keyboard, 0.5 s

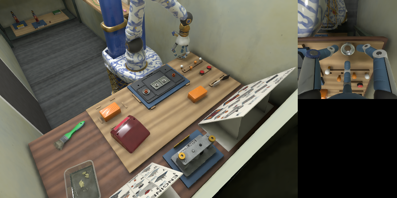R 203 762 997, -1 100 0, 99 1 14, 53, tips 0 -34 146, 30 18 147, -30 17 146. Base. Camera 1574, -2 79 62, 100 2 0

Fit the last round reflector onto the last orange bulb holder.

> d1 f20 w1 x1
